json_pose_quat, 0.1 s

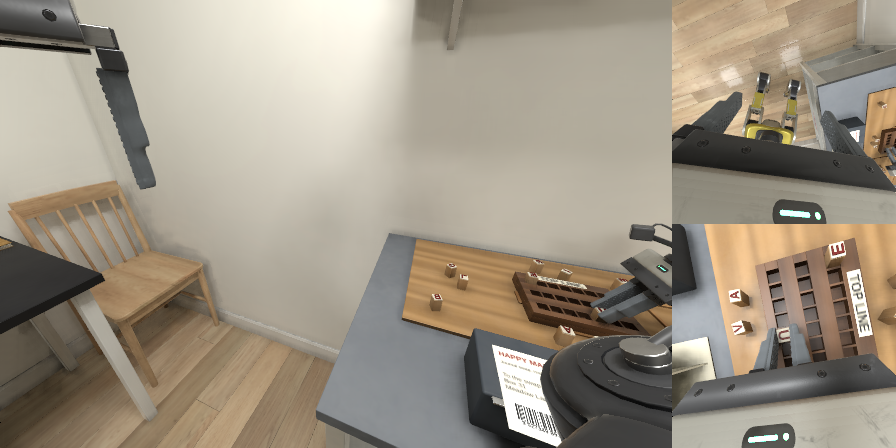R 62 -661 57, 44 25 -86, 50 -87 0, 17. L 341 6 356, 0 0 -100, 0 -100 0, 110. Base. Camera 112 -56 397, 71 -56 -43, -62 -78 0
{"right": {"position": [0.062, -0.661, 0.057], "rotation": [0.066, -0.932, -0.251, -0.252], "gripper": 0.017}, "left": {"position": [0.341, 0.006, 0.356], "rotation": [0.001, 1.000, 0.000, 0.000], "gripper": 0.110}, "base": [0.000, 0.000, 0.000]}

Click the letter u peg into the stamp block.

{"right": {"position": [0.062, -0.661, 0.056], "rotation": [0.067, -0.933, -0.251, -0.250], "gripper": 0.009}, "left": {"position": [0.341, 0.005, 0.356], "rotation": [0.000, 1.000, 0.000, 0.000]}}
